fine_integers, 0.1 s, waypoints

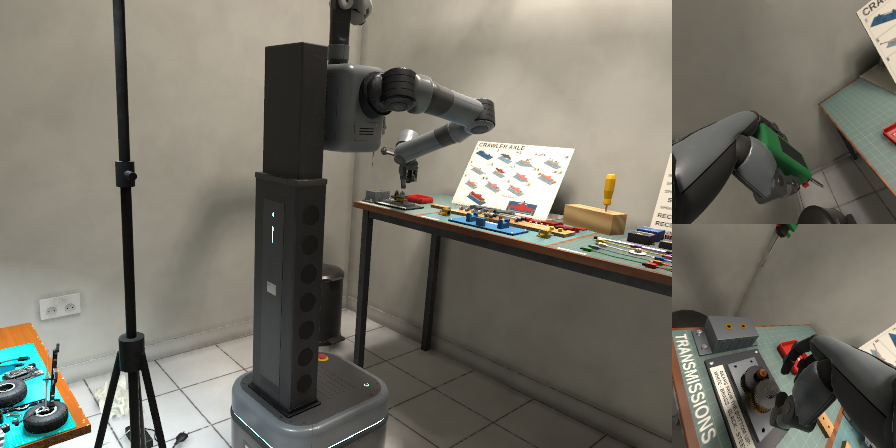R 522 103 877, 6 5 -100, 85 51 8, 14, tips 17 24 108, 26 66 109, 6 44 75, -13 40 67. L 646 401 1071, 0 0 -100, -100 -8 0, 36, tips 16 -18 123, 26 -70 124, 6 -70 125, -16 -87 121. Base. Camera -980 -1182 1135, 65 73 -21, 75 -66 5
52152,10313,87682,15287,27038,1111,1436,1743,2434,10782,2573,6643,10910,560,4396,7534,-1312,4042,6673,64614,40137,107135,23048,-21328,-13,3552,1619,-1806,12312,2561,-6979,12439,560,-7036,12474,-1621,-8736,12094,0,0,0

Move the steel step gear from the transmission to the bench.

52108,10307,87695,15244,27058,1082,928,1747,2863,10714,2562,6219,10788,560,4394,7523,-1333,4036,6555,64627,40095,107233,22987,-21474,72,2153,2204,-5508,11122,2375,-4627,11627,560,-5497,11917,-1622,-8714,12093,-15,0,-3
